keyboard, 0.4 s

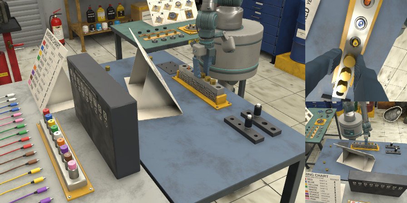R 229 632 1346, 2 100 -2, 88 -1 48, 32. Base. Camera 726, -1 50 87, 100 2 0

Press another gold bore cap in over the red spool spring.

> d1 r1 s1 i1 j1
